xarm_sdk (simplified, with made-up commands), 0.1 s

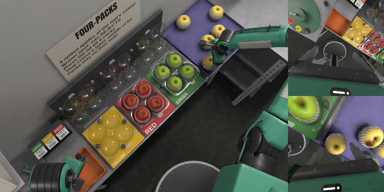R 299 -678 75, 7 -5 -100, 38 -92 7, 86. L 576 73 406, 0 0 -100, 0 -100 0, 110. Base. Camera 380 -12 1193, 13 -29 -95, -92 -40 0
right.set_servo_cartesian([298.6, -678.4, 75.4, 175.8, -2.9, 22.5])
right.set_gripper_position(661)
left.set_servo_cartesian([575.5, 72.7, 406.1, -179.9, 0.1, 0.0])
left.set_gripper_position(850)
base.move(0.0, 0.0, 0.0)

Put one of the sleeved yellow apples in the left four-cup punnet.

right.set_servo_cartesian([298.7, -677.8, 56.7, 175.3, -2.8, 22.6])
right.set_gripper_position(630)
left.set_servo_cartesian([575.5, 72.8, 406.1, -179.9, 0.1, 0.0])
base.move(0.0, -0.1, 0.0)
